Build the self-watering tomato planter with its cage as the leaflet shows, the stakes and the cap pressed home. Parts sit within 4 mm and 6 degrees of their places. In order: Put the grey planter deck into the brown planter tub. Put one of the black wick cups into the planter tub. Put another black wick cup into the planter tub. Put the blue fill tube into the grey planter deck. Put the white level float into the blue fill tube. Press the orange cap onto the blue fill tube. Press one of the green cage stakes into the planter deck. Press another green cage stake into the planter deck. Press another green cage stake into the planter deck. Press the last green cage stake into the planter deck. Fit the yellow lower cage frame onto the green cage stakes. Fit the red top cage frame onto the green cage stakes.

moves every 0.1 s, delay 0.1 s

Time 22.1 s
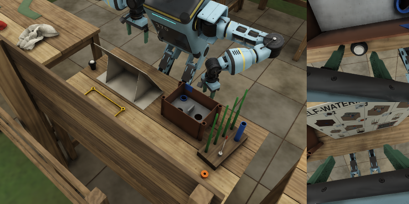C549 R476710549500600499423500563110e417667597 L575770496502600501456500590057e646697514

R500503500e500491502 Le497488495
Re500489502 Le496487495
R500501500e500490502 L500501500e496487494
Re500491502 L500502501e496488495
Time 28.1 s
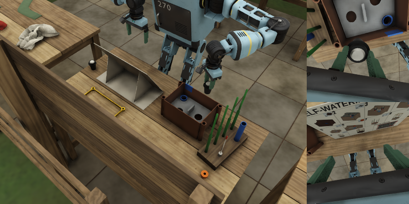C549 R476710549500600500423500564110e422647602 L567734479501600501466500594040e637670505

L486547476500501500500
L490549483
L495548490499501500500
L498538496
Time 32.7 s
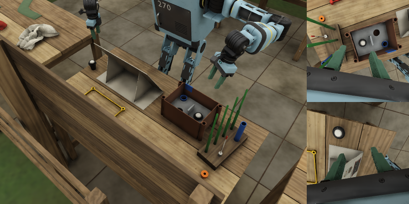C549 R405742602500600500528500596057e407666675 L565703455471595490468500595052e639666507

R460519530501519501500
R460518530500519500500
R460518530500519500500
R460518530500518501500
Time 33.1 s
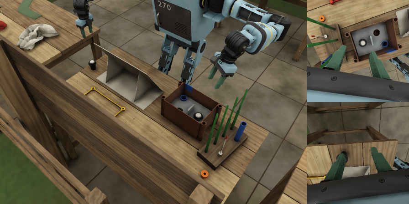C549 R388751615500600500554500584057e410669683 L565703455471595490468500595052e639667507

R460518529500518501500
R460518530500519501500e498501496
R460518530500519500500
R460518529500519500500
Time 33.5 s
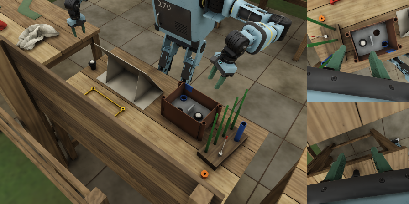C549 R372758627500600500573500569057e411671684 L565703455471595490468500595052e639667507

R462518528501518501500
R464516526500517501500
R473512520500513501500
R482508514500509501500
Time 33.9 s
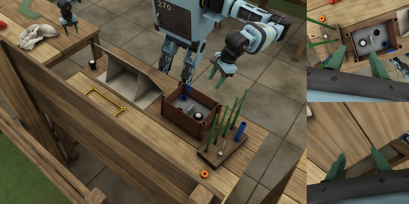C549 R355766639500600500589499545057e408674678 L565703455471595490468500595052e639666507

R491504506
R497501502
hold
R500500500
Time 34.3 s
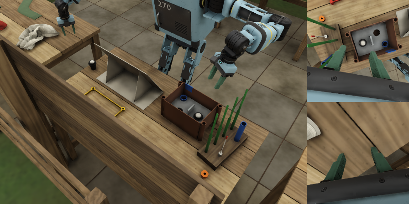C549 R349769644500600500594500535057e408676675 L565703455471595490468500595052e639666507

hold
B501502500
B501506500
B502510500
B504514500
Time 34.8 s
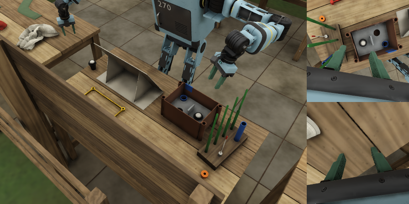C549 R349769644500600500594500535057e408676674 L565703454471595490468500595052e639666506

B505518500
B505522499
B506526499
L501500500500500501500 B507528500
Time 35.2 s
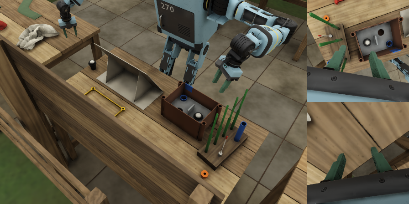C549 R353769639500600500594500535057e413676668 L569703449471595490468500595052e644666500

B508531500
B509533500
B509535499
B509536499
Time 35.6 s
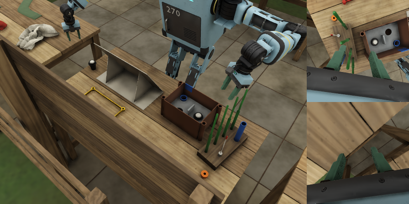C549 R362769627500600500594500535057e421676657 L578703437470595490468500595052e652666489

B509538499
B509538500
B510539500
B510538500
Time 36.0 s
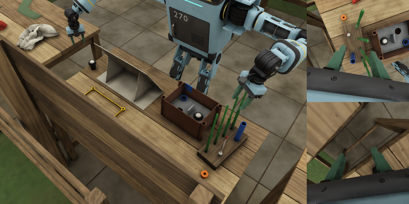C549 R371769616500600500594500535057e431676644 L586703425470595490468500595052e662666475

B509537499
L500500500 B509536499
B509535499
B508532500
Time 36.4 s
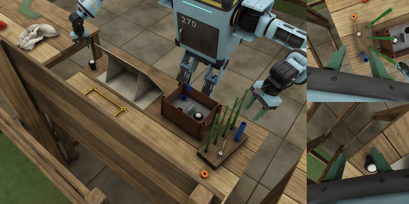C549 R382769600500600500594500535057e441676631 L597703410470595490468500595052e671666461

B507529500
B507526500
B506524499
B505521500
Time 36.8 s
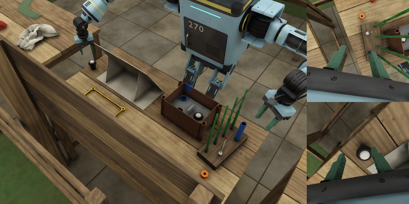C549 R390769590500600500594500535057e449676620 L605703399470595491468499595052e679666451

B504516500
B503512500
B502508500
B501504500
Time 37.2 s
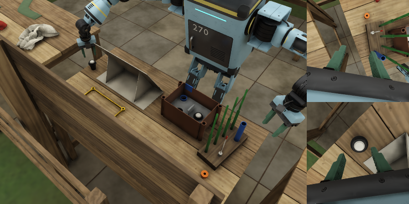C549 R394768584500600500594500535057e454676614 L610703392470595491468499595052e684666444

hold
hold
R500502501
R500507501
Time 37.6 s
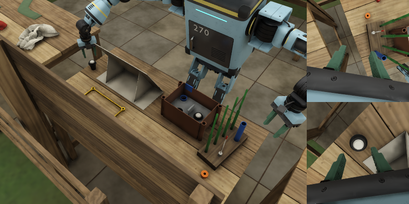C549 R395769583500600500594500535057e454676613 L610703391470595491468499595052e684666443

R501515500
R501525500
R501532502
R501529501
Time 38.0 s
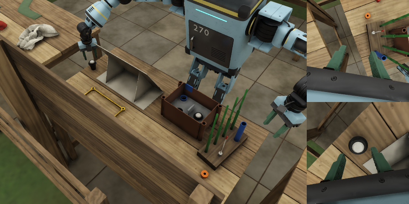C549 R395775583500600500594500535057e454679610 L610703392470595491468500595052e684666443

R500520500
R500510500499501500500
hold
R500500500500500500500
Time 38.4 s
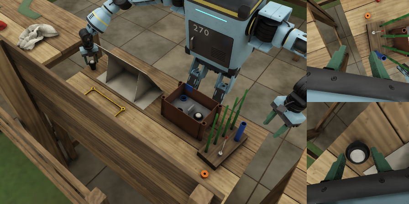C549 R395784583500600500594500534057e454685606 L610703392470595491468500595052e684666443

hold
R500500500500500500480
R500499501
R499498501
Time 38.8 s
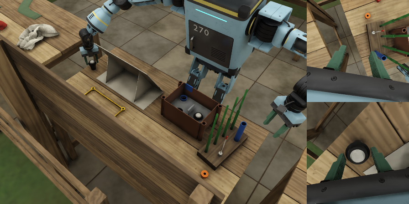C549 R395784583500600500594500534055e454685606 L610703392470595491468500595052e684666443

hold
hold
hold
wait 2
R500500500500500500510
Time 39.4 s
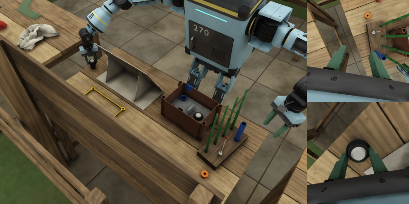C549 R395784583500600499594500534046e454685606 L610703392470595491468500595052e684666443

hold
hold
hold
R500499500
R500498500
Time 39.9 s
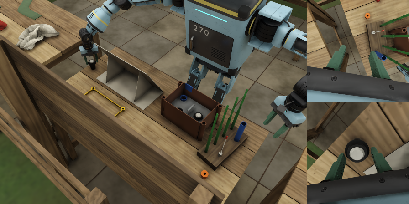C549 R395784583500600499594500534056e454685606 L610703392470595491468500595052e684666443

R500498500
hold
R500499500
hold
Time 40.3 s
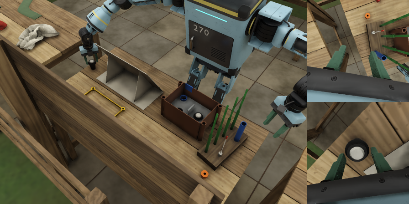C549 R395783583500600500594500534056e454684606 L610703392470595491468500595052e684666443

hold
R499501502
R498501504
hold
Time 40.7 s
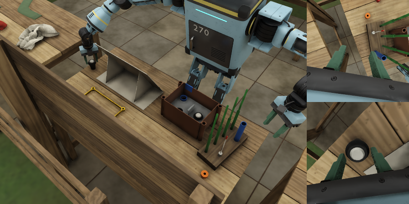C549 R395783584500600500594500534056e454684606 L610703392470595491468500595052e684666443

hold
hold
R500500500501500500481
hold
hold
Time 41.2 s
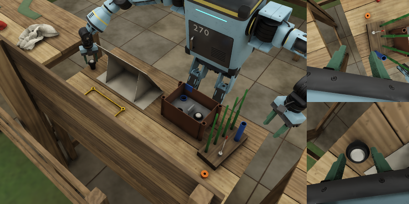C549 R395783585500600500594500534054e454685606 L610703392470595491468500595052e684666443

hold
hold
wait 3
R500491500
R500479501
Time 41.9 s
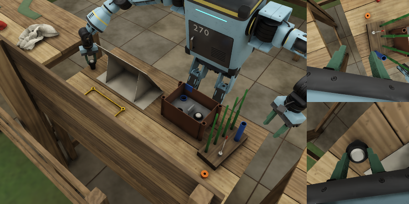C549 R395783585500600500594500534040e454685606 L610703392470595491468500595052e684666443

R499464500
R499453500
R500445500
R500443501
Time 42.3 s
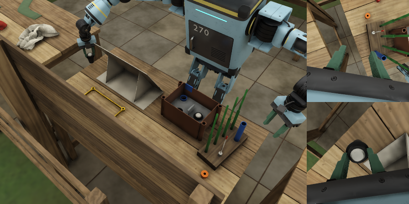C549 R394769585500600500594500534040e454677614 L610703392470595491468500595052e684666443

R500444500
R500444500
R504444498
R511446496
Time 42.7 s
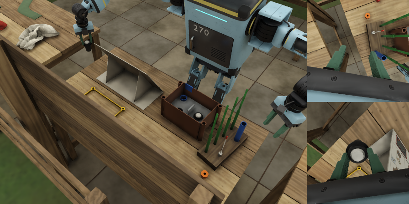C549 R395741585500600500594500534040e458670623 L610703392470595491468500595052e684666443

R524455492
R537466488500501499500
R546481485
R552494484
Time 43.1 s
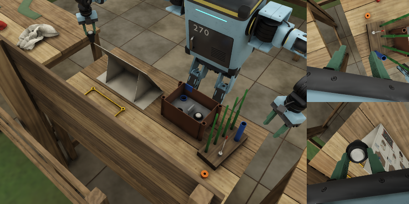C549 R407723581500600500594500534040e462667631 L610703392470595491468500595052e684666443

R554503483
R555506482
R554508482500501499500
R554508482e507505507
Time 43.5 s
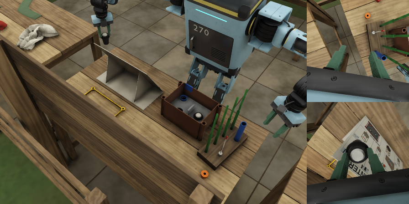C549 R430724574499600501594500533040e467669639 L610703392470595491468500595052e684667443

R554508481e504504503
R555508479499500499500e500501498
R553507476e494498492
R553509475500501499500
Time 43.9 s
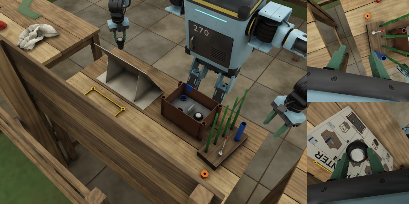C549 R453727565499600500595501533040e469670640 L610702392470595490468500595052e684667443

R551509472
R549507470
R547507468e476490456
R546507466e475487446
